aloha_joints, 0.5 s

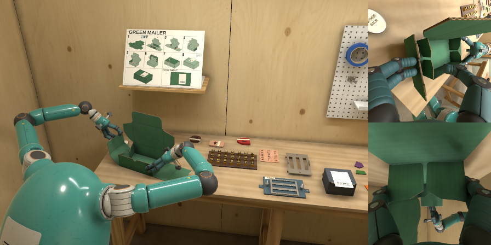R joints 99 72 -68 98 -50 49 32, 551 -67 868, 3 79 -61, -100 1 -2, 126, tips 0 -85 139, 12 68 146, -12 70 146. L joints 109 90 -69 106 -56 54 -59, 559 178 946, 25 -64 -73, -17 -77 62, 46, tips 0 32 129, 12 -31 131, -12 -31 131. Torso joints 341. Base. Camera -609 -904 1863, 76 44 -47, 49 -87 -2
[1.899, 1.571, -1.198, 1.847, -0.986, 0.935, -1.035, 0.37, 0.000, 0.032, 0.129, 0.012, -0.031, 0.131, -0.012, -0.031, 0.131, 1.733, 1.252, -1.182, 1.712, -0.866, 0.852, 0.564, 1.00, 0.000, -0.085, 0.139, 0.012, 0.068, 0.146, -0.012, 0.070, 0.146, 0.341, 0.000, 0.000, 0.000]

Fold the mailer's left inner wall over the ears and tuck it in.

[1.804, 1.691, -1.200, 1.676, -0.785, 1.058, -1.381, 0.36, 0.000, 0.032, 0.129, 0.012, -0.030, 0.130, -0.012, -0.030, 0.130, 1.729, 1.244, -1.189, 1.709, -0.872, 0.853, 0.563, 0.97, 0.000, -0.064, 0.147, 0.012, 0.042, 0.150, -0.012, 0.061, 0.149, 0.340, 0.000, 0.000, 0.000]
